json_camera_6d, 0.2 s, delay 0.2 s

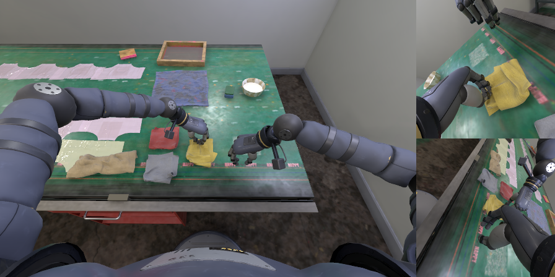R 124 85 621, 8 59 80, -97 -12 19, 20, tips 15 29 124, 23 64 126, 6 64 126, -10 40 66, -21 40 60. L -40 13 747, 2 57 82, -100 1 1, 0, tips 17 -43 122, 24 -54 125, 7 -53 124, -10 -43 56, -22 -42 51. Base. Head 0 55. Camera 1499, 0 -57 -82
{"right": {"position": [0.124, 0.085, 0.621], "rotation": [-0.208, 0.798, -0.565, -0.975, -0.119, 0.190], "gripper": 0.020, "thumb": [0.015, 0.029, 0.124], "index": [0.023, 0.064, 0.126], "middle": [0.006, 0.064, 0.126], "ring": [-0.010, 0.040, 0.066], "little": [-0.021, 0.040, 0.060]}, "left": {"position": [-0.040, 0.013, 0.747], "rotation": [0.000, 0.820, -0.572, -1.000, 0.010, 0.014], "gripper": 0.000, "thumb": [0.017, -0.043, 0.122], "index": [0.024, -0.054, 0.125], "middle": [0.007, -0.053, 0.124], "ring": [-0.010, -0.043, 0.056], "little": [-0.022, -0.042, 0.051]}, "base": [0.000, 0.000, 0.000], "head": [0.001, 0.960]}

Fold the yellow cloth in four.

{"right": {"position": [0.123, 0.085, 0.621], "rotation": [-0.208, 0.798, -0.565, -0.975, -0.119, 0.190], "gripper": 0.020, "thumb": [0.015, 0.029, 0.124], "index": [0.023, 0.064, 0.126], "middle": [0.006, 0.064, 0.126], "ring": [-0.010, 0.040, 0.066], "little": [-0.021, 0.040, 0.060]}, "left": {"position": [-0.041, 0.008, 0.737], "rotation": [0.000, 0.820, -0.572, -1.000, 0.010, 0.014], "gripper": 0.000, "thumb": [0.018, -0.057, 0.116], "index": [0.022, -0.045, 0.121], "middle": [0.005, -0.046, 0.120], "ring": [-0.010, -0.043, 0.055], "little": [-0.022, -0.042, 0.051]}, "base": [0.000, 0.000, 0.000], "head": [0.000, 0.960]}
